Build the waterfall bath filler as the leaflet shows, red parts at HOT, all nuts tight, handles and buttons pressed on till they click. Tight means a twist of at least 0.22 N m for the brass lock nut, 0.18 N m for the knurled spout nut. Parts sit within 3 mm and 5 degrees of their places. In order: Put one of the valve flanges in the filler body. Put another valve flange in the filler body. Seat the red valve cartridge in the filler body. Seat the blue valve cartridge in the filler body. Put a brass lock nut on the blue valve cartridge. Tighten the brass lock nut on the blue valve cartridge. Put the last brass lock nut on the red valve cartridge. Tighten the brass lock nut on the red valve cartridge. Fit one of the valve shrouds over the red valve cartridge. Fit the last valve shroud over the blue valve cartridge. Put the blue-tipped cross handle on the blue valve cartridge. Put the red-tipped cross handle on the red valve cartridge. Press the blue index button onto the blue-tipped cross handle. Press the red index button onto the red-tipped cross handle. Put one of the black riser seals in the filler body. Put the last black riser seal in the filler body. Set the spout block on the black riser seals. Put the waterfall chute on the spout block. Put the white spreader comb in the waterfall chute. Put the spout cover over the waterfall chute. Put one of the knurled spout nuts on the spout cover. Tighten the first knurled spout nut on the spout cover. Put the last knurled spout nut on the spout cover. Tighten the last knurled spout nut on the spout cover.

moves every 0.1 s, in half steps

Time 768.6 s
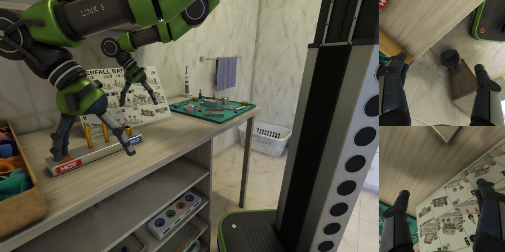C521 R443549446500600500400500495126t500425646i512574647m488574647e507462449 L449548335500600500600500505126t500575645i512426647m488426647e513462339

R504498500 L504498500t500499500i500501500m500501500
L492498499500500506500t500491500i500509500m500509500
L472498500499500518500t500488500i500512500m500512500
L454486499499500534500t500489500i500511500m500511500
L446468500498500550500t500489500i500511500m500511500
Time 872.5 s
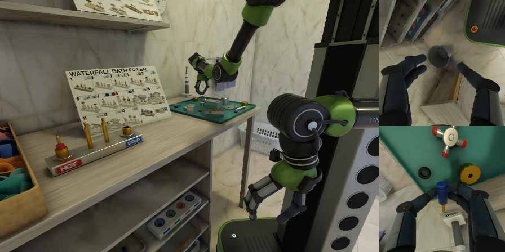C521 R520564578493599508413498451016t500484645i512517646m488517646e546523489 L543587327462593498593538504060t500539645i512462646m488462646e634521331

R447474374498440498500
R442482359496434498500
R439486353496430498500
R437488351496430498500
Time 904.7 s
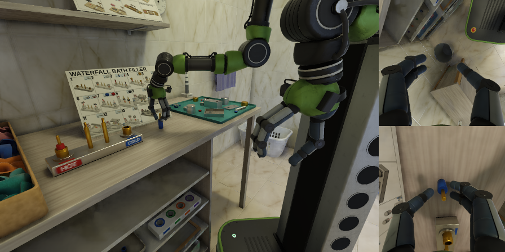C521 R465567445505600496580493440030t500476645i512523647m488523647e562501438 L543547327462593499593538505060t500539645i512462646m488462646e634481331

hold
hold
hold
hold
Rt500505500i500494500m500495500
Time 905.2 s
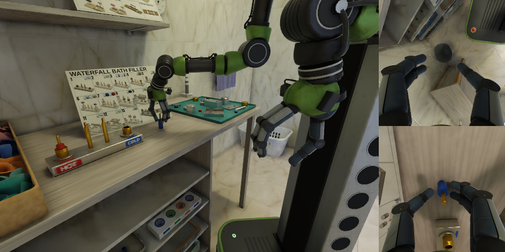C521 R465568445505600496580494440030t500476645i512523647m488523647e562501438 L543547327462593499593538505060t500539645i512462646m488462646e634481331

hold
Rt500505500i500494500m500495500
Rt500505500i500494500m500495500
Rt500505500i500494500m500495500
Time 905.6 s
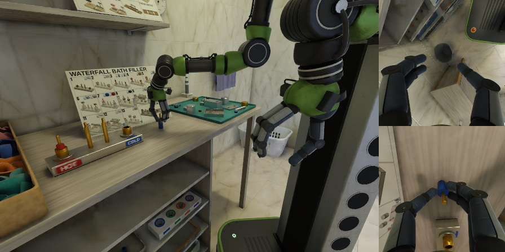C521 R465568445505600496580494440017t500482645i512516647m488517647e562501438 L543547327462593499593538505060t500539645i512462646m488462646e634481331

Rt500505500i500494500m500495500
Rt500500499i500494500m500499500
Rt500503499i500498499m500498499
Rt500507498i500496498m500495498
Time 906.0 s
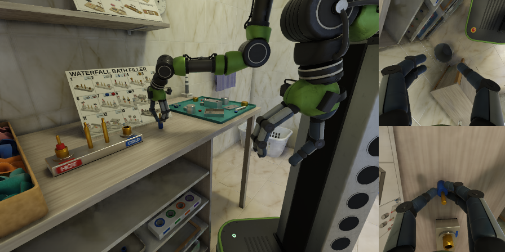C521 R465568445505600496580494440014t500483645i512513647m488515647e562501438 L543547327462593499593538505060t500539645i512462646m488462646e634481331

Rt500510496i500495497m500493497
Rt500507497i500495498m500495498
Rt500507498m500494498
Ri500494498m500493498
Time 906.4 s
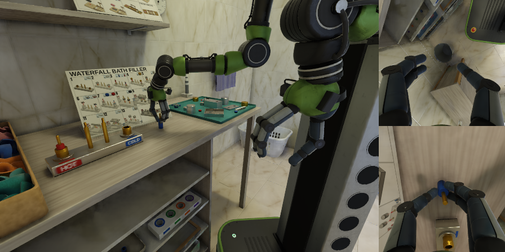C521 R465568445505600496580494440012t500485645i512513647m488515647e562501438 L543547327462593499593538505060t500539645i512462646m488462646e634481331

Rt500507498
hold
hold
Rt500508497
hold
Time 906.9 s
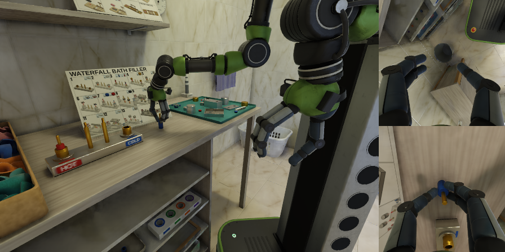C521 R465568445505600496580494440012t500485645i512513647m488515647e562501438 L543547327462593499593538505060t500539645i512462646m488462646e634481331

hold
Ri500493497m500492497
Rt500508497
hold
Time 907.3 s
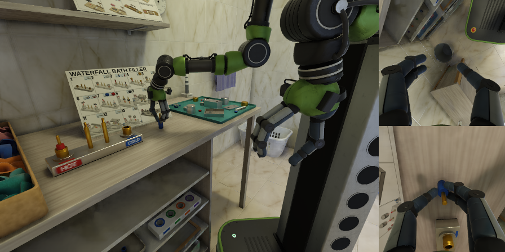C521 R465568445505600496580494440012t500485645i512512646m488515647e562501438 L543547327462593499593538505060t500539645i512462646m488462646e634481331

Rt500509497
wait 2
R500496500t500509496m500491497
R500492500
R500486500
R500480498
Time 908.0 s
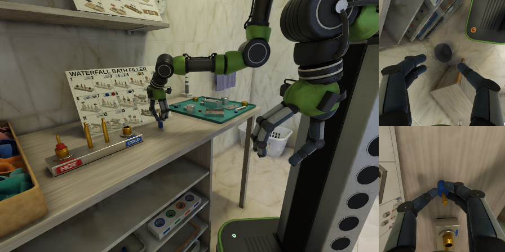C521 R465567445505600496580494440011t500485645i512512646m488515647e562501438 L543547327462593499593538505060t500539645i512462646m488462646e634481331

R497472492
R491462483500498500500
R474454466500494500500
R460448447500488500500
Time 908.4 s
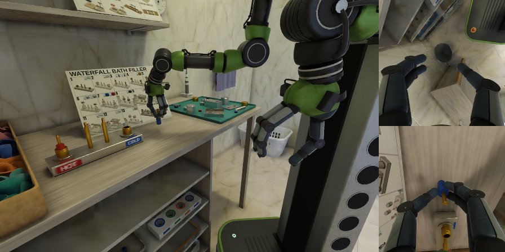C521 R463561442505600496581494441011t500485645i512512646m488515647e561501438 L543547327462593498593538505060t500539645i512462646m488462646e634481331

R443444426502484500500
R434444411502480498500
R427446402500480498500
R423450398500478500500
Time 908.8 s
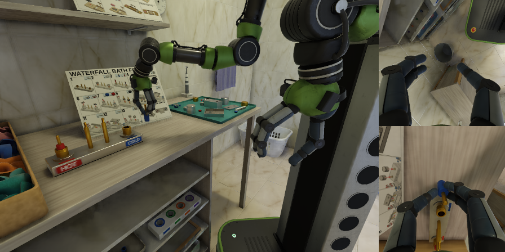C521 R452553428506600498587494450011t500485645i512512646m488515647e551500435 L543547327462593498593538505060t500539645i512462646m488462646e634481331

R425456400500478500500
R429462404500480500500
R440478417500484500500
R453494434500486500500
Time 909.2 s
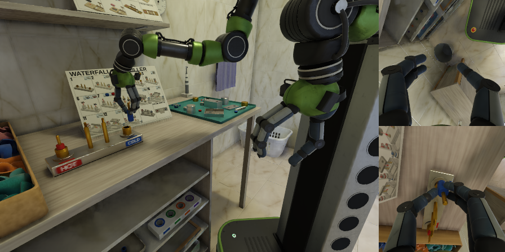C521 R441548413506600499591494460011t500485645i512512646m488515647e538496430 L543547327463593499593538505060t500539645i512462646m488462646e634481331

R473510460
R488518479
R496516494 L502498500
R500510498
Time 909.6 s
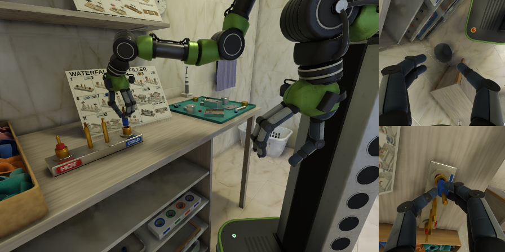C521 R439550409507600499592494462011t500485645i512512646m488515647e534494428 L543547327463593499593538505060t500539645i512462646m488462646e634481331

R502504500
hold
hold
L502500500
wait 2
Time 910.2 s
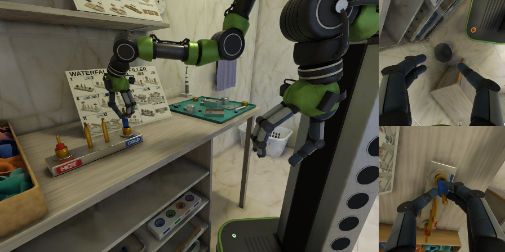C521 R439551409506600499593494463011t500485645i512512646m488515647e534494428 L543547326463593499593538505060t500539645i512462646m488462646e634481331

hold
hold
R502498502
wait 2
R502500502498500500500
R502502506494500498500
R499506508492500495500
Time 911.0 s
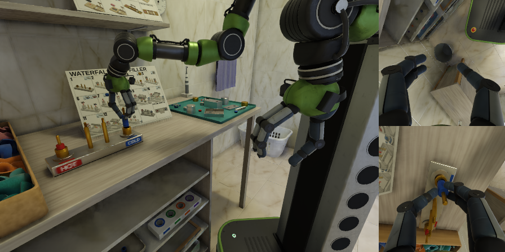C521 R439551409507600498592493463011t500485645i512512646m488515647e534494428 L543547326463593499593538505060t500539645i512462646m488462646e634481331

R500510506
R502512504
R502514500498500500500
R504514500
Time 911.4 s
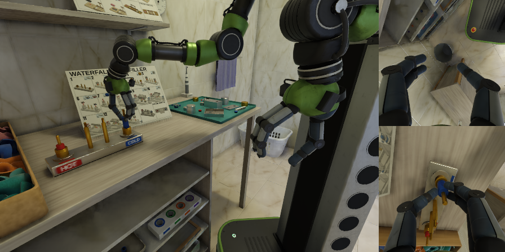C521 R438553410508600496592490463011t500485645i512512646m488515647e533494428 L543547327463593499593538505060t500539645i512462646m488462646e634481331

R504514500
R502514500
R502514500
R502514500
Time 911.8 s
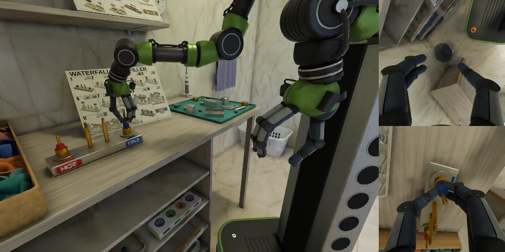C521 R439556410508600495592490463011t500485645i512512646m488515647e533494428 L543547327463593499593538505060t500539645i512462646m488462646e634481331

R502514500
R502514500
R502512500
R502512500
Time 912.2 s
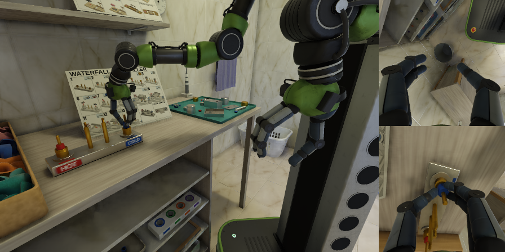C521 R439558410508600495592491463011t500485645i512512646m488515647e533494428 L543547326463593499593538505060t500539645i512462646m488462646e634481331

R502514500
R502514500
R502514500
R502512500
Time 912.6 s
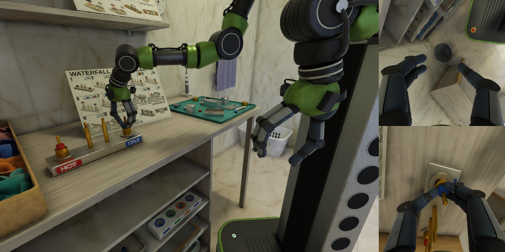C521 R439560410508600495592491463011t500485645i512513646m488515647e533493428 L543547327462593499593538505060t500539645i512462646m488462646e634481331

R502498500
hold
hold
hold
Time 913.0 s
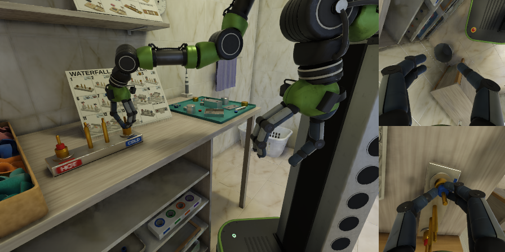C521 R438560410508600495592490463011t500485645i512512646m488515647e533493428 L543547326463593499593537505060t500539645i512462646m488462646e634481331

hold
hold
Rt500508498m500490496
R502496502
R502494502
